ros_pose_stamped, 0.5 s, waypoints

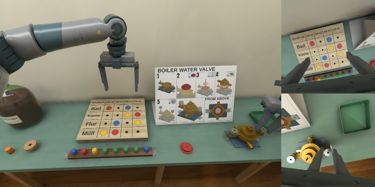R 523 -536 74, 0 0 -100, -26 -96 0, 33. L 624 114 209, 0 0 -100, 0 -100 0, 128. Base. Camera 141 2 565, 78 4 -62, 4 -100 0
right_pose: {position: {x: 0.5226, y: -0.5357, z: 0.0742}, orientation: {x: 0.991, y: -0.134, z: 0.002, w: 0.001}}
right_gripper: {position: 0.0328}
left_pose: {position: {x: 0.6244, y: 0.1139, z: 0.2089}, orientation: {x: -1.000, y: 0.000, z: 0.001, w: 0.001}}
left_gripper: {position: 0.1280}
base: {forward: 0.0000, left: 0.0000, turn_left: 0.000}

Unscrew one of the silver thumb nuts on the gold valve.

right_pose: {position: {x: 0.5225, y: -0.5360, z: 0.0736}, orientation: {x: 0.726, y: -0.687, z: 0.001, w: 0.000}}
left_pose: {position: {x: 0.6245, y: 0.1139, z: 0.2089}, orientation: {x: -1.000, y: 0.000, z: 0.001, w: 0.000}}
base: {forward: 0.0001, left: 0.0000, turn_left: 0.000}
